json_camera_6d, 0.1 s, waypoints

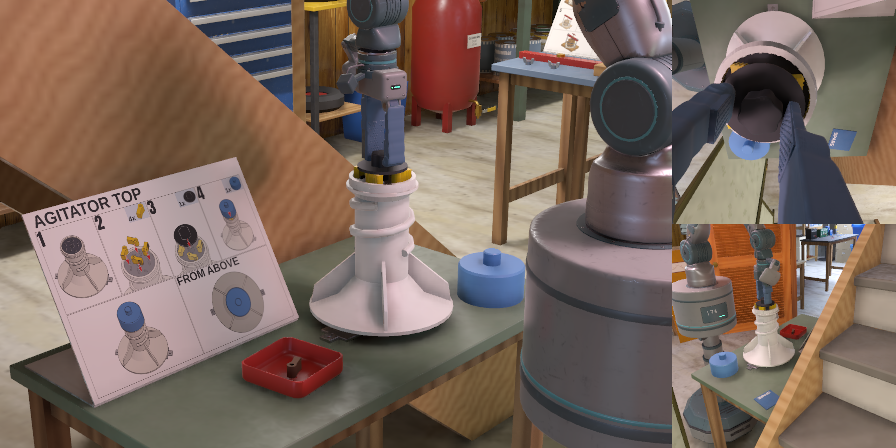R 67 -118 1791, 0 94 34, -47 -30 83, 47. Base. Camera 778, 0 -94 -34
{"arm": {"position": [0.067, -0.118, 1.791], "rotation": [-0.883, 0.161, -0.441, -0.470, -0.296, 0.832], "gripper": 0.047}, "base": [0.000, 0.000, 0.000]}

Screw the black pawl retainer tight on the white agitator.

{"arm": {"position": [0.062, -0.117, 1.787], "rotation": [-0.702, 0.244, -0.669, -0.712, -0.238, 0.660], "gripper": 0.047}, "base": [0.000, 0.000, 0.000]}
